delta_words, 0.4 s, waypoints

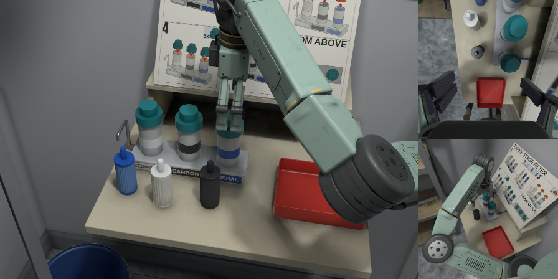R 54 561 751, 0 100 0, 16 0 99, 120. Base. Camera 791, 1 65 76, 100 -1 0

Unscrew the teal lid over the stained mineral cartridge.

R down 5 away 15 cw 8 close 40
